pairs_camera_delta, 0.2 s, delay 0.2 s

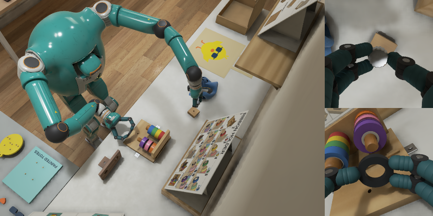R -167 136 1346, 78 63 -3, -62 78 2, 31, tips 0 -29 129, 12 18 131, -12 19 131. L 189 -30 1403, 18 55 82, -31 82 -48, 15, tips 0 18 145, 12 -16 145, -12 -14 145. Base. Camera 1298, 2 -51 -86

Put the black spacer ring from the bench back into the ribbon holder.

R: position x=+24 y=+14 z=-4 rotation rx=-8.2 ry=+6.8 rz=-6.4 grip=-15 thumb thumb_x=+0 thumb_y=+8 thumb_z=-3 index index_x=+0 index_y=-8 index_z=-4 middle middle_x=+0 middle_y=-8 middle_z=-3 | L: position x=+0 y=+0 z=+0 grip=-15 thumb thumb_x=+0 thumb_y=-13 thumb_z=-6 index index_x=+0 index_y=+12 index_z=-5 middle middle_x=+0 middle_y=+8 middle_z=-3 | base forward=+0 left=+0 turn_left=+0.0
